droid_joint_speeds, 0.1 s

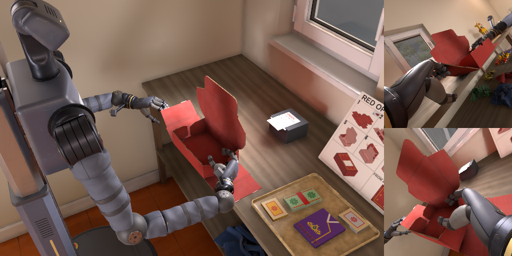R joints 8 15 0 79 101 -59 -11, 532 -125 833, -6 99 -16, 99 7 10, 46, tips 23 21 124, 23 82 125, 8 80 125, -10 41 58, -21 40 53. L joints -15 29 6 98 117 -48 -93, 455 237 805, 51 -54 -67, -46 49 -75, 54, tips 15 -12 124, 21 -81 125, 4 -81 125, -12 -82 122, -27 -84 109. Torso joints 686. Base. Camera 24 -1022 1808, 32 71 -63, 89 -45 -5

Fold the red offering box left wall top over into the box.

[0.00, -0.05, 0.04, -0.10, 0.07, -0.04, -0.12, 0.40, 0.000, 0.000, 0.000, 0.000, 0.000, 0.000, 0.000, 0.000, 0.000, 0.000, 0.000, 0.000, -0.002, -0.003, 0.022, 0.00, 0.00, 0.00, 0.00, 0.00, 0.00, 0.00, 0.43, 0.000, 0.000, 0.000, 0.000, 0.000, 0.000, 0.000, 0.000, 0.000, 0.000, 0.000, 0.000, 0.000, 0.000, 0.000, 0.000, 0.000, 0.000, 0.00]
